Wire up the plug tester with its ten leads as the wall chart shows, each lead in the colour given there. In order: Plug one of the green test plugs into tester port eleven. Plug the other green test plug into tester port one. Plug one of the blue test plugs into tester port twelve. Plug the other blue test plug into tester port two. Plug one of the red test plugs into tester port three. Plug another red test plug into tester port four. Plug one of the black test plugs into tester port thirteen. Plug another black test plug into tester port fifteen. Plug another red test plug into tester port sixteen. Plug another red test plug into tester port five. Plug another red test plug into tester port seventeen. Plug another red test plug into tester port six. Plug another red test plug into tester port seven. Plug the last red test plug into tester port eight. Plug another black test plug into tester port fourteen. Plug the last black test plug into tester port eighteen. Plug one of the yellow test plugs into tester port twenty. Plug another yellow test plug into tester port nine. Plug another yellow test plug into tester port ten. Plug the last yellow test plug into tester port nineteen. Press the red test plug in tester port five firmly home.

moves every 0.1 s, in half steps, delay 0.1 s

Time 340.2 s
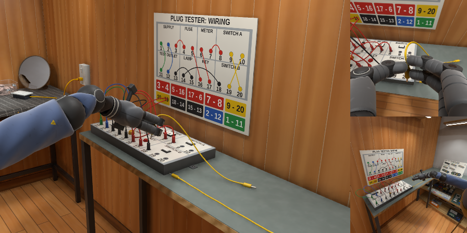C517 R488599522555541573578504438000t500487659i515505660m485512660e377581367

R525548471530456486500
R527562491530456488500
R522570516529458490500
R521558543521470494500
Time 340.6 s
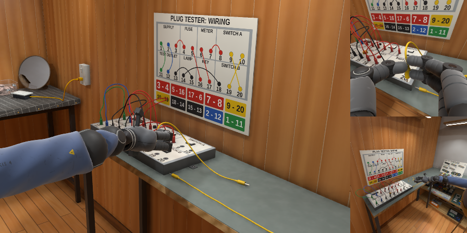C517 R491609520536522591592507462000t500487659i515505660m485512660e388576363

R521538565
R517518564502496500500
R510506549500498500500
R507500525
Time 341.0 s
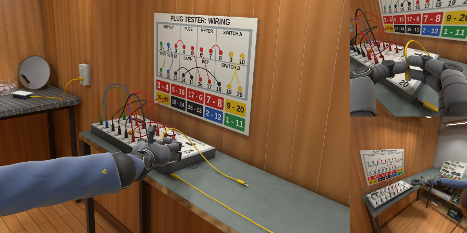C517 R495617532527515595596508472000t500487659i515505660m485512660e395579375

R502498510t500506497i500497498m500495498
Rt500504498i500498499m500497499
hold
hold
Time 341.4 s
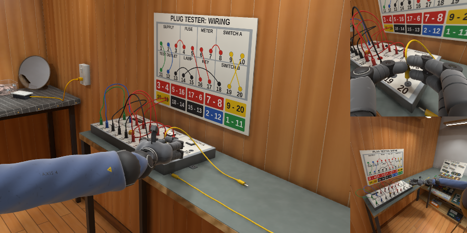C517 R496617534526515595596508472000t500486660i515506660m485512660e396580376

hold
hold
R496498503
hold
hold
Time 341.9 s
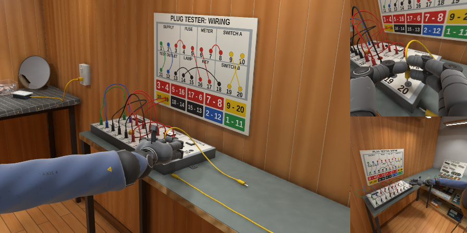C517 R496617534526515595596508472000t500486660i515506660m485512660e396580376

hold
R496498501498500498500
R496500499497500495500
R496500499497500495500
R496500499495500495500
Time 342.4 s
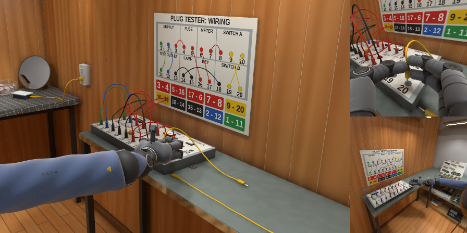C517 R496618534527516595596505472000t500486660i515506660m485512660e396580376

R496500499495500495500
R498500500497500495500
R498502502
R499502504
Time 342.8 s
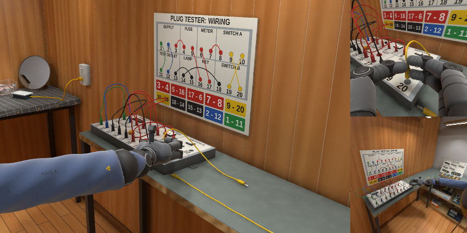C517 R496619534527517595596501472000t500486660i515506660m485512660e396579375

R499504506
R499504506
R499504504
R498504500
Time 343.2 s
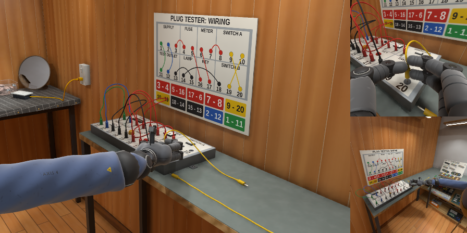C517 R496620535527517595596501472000t500486660i515506660m485512660e397580377

R498504500
R498504500
R498502500
hold
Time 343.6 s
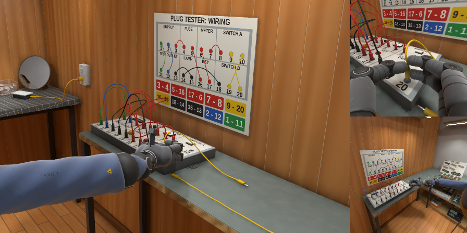C517 R496621535527517595596501472000t500486660i515506660m485512660e397580377

Rt500505497i500497498m500496498
Ri500496498
Rt500507496i500495497m500494497
R498504500t500510494i500493496m500492496
R498508500t500512493i500491495m500490495
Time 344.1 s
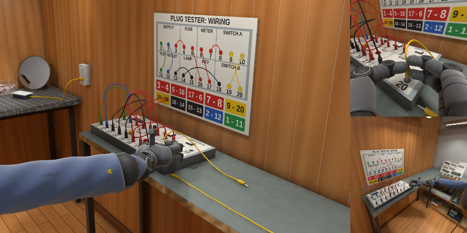C517 R496621535527517595596501472000t500487659i515505660m485512660e397580377

R496510501498500500500
R496510501t500512492
R498510500
R498514500
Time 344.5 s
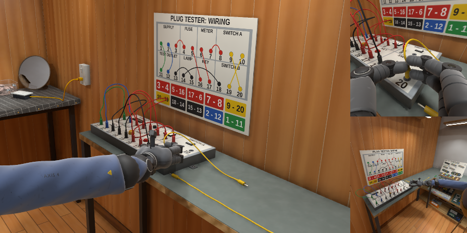C517 R496623535527517595596501472000t500487660i515504660m485512660e397580378

R496516499
R496518499
hold
hold
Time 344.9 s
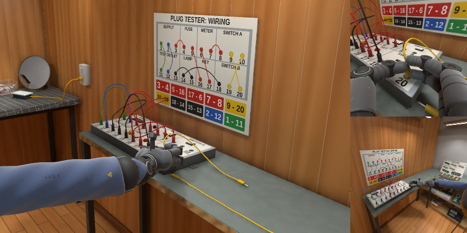C517 R496624535527517595596501472000t500487660i515504660m485512660e397580378

R498502498e505496495
R496496499e505496493
Re501496494
R498494498
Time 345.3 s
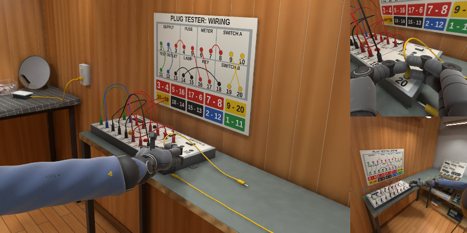C517 R496624535527518594596501472000t500487660i515504660m485512660e397580378

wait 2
Rt500511493i500494496m500491496
Rt500504496i500501498m500496498
Rt500497498i500510499m500503499
Rt500494500i500512500m500505500
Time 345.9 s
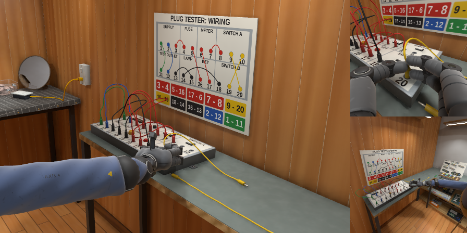C517 R496624535527518595596501472000t500486660i515506660m485512660e397580377

Rt500495499i500511500m500506500
R496498501i500505501m500503501
Rm500501500
hold
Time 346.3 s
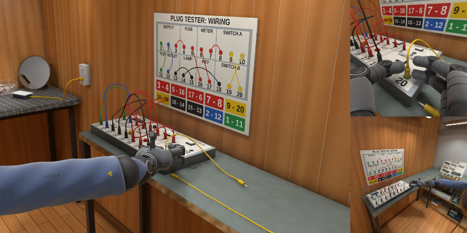C517 R496624535527518595596501472014t500481658i515517660m485517660e397580377

hold
R498496498
R497494495t500501501
R494488489
R491482484
R489478476
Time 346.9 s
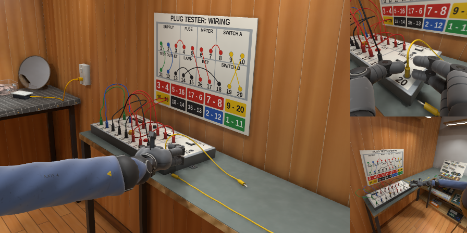C517 R495622533527518595596501472013t500482659i515517660m485517660e396579375

R489472464
R485458448
R500450441500492498500
R528448445498478498500
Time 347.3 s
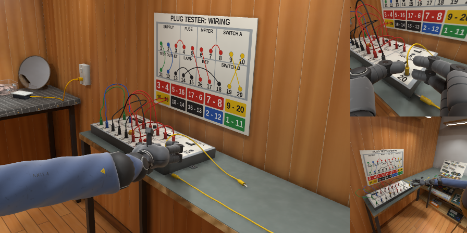C517 R494615522526518595596501473013t500482659i515517660m485517660e395574365

R551452461494468499500
R555464479490464500500e623440502
R551474490488464500500
R546476495485466499500
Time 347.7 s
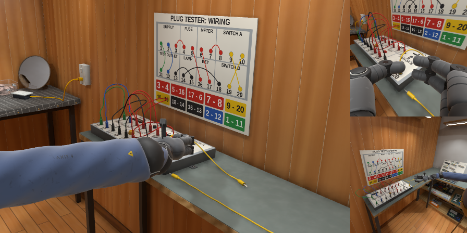C517 R504608517504524597600500496013t500482659i515517660m485517660e417563363

R544476493483470497500
R540480494483472497500
R540482496481472498500
R542484498477474497500
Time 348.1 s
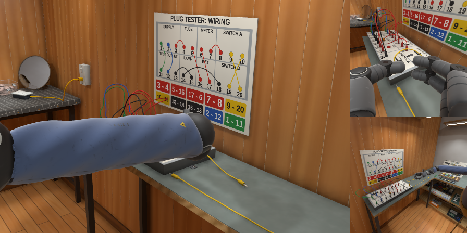C517 R513604515485534593599499516013t500482659i515517660m485517660e438550369

R542486498474476493500
R540488498474476491500
R542488498469478490500
R543490500467478486500
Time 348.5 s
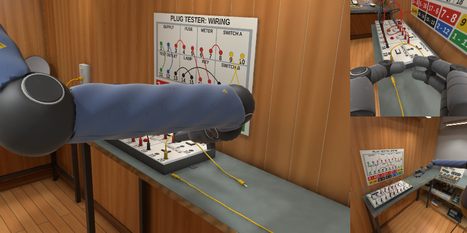C517 R521603514474548584595498530013t500482659i515517660m485517660e456537380

R543492500462478483500
R547496501457480480500
R549500500454482477500e572418581
R545504501454484475500e568410574
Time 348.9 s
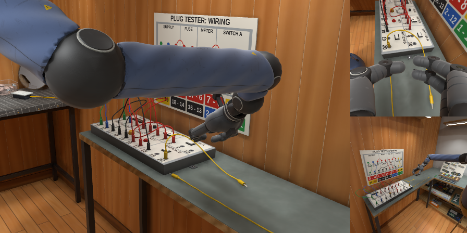C517 R531603513471571564590496544013t500482659i515517660m485517660e471522394

R541506500454486473500e563406569
R539510500453490471500e555410569
R539510500453492469500e546416574
R537512501453494469500e535436581
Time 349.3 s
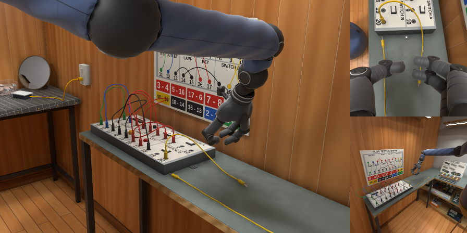C517 R541607512484593532584496554013t500482659i515517660m485517660e482504406

R537514501455496468500e526460589
R533518503455498468500e515480593
R535522503459500468500e511486594
R533530502466500474500
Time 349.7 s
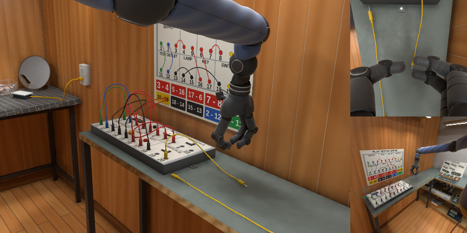C517 R549610511502600506582495557013t500482659i515517660m485517660e486497422

R527534501476500482500
R513540502488500490500
R502532502
R498516500
